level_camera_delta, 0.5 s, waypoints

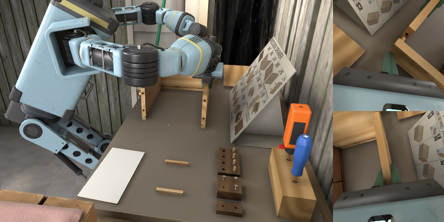R 162 434 1057, 10 83 55, 98 0 -17, 15. L 188 450 1237, 19 80 -57, -95 0 -32, 0. Base. Camera 551, 0 46 89, 100 0 0

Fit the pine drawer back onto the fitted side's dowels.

R500504503501500500486 L500500500 B500501500
